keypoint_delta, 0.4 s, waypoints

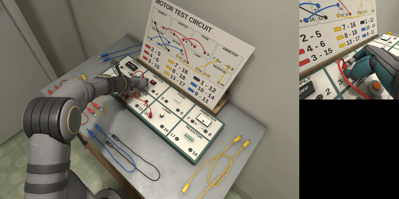R 0 671 537, 16 66 73, 98 0 -21, 2, tips 13 28 104, 13 49 105, 6 38 53. Base. Camera 744, 4 84 54, 100 -4 0

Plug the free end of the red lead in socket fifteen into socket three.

R500510500505499498497499500t501508498i501493498m500500500 B500500500
